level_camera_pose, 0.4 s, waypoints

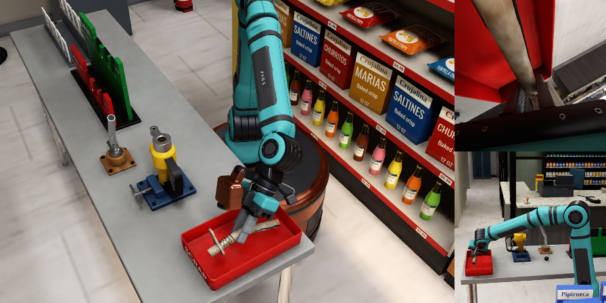R 21 909 688, -45 72 -53, 48 -31 -82, 20. Camera 1789, -1 68 74, 100 1 0
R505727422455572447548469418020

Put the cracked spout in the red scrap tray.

R504739421455572447548469418000
